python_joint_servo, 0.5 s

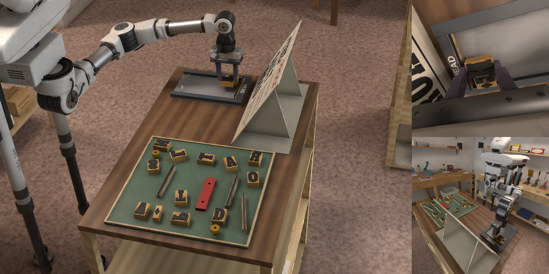R joints -81 95 82 75 87 98 96, 685 419 61, 2 0 -100, -100 1 -2, 49. Torso joints 612. Base. Camera 1181 -1363 1226, -25 75 -61, 96 28 -5
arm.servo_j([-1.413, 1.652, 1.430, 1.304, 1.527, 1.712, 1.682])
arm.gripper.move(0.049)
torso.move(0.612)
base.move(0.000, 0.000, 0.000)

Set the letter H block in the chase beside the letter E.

arm.servo_j([-1.418, 1.625, 1.451, 1.315, 1.546, 1.683, 1.681])
arm.gripper.move(0.040)
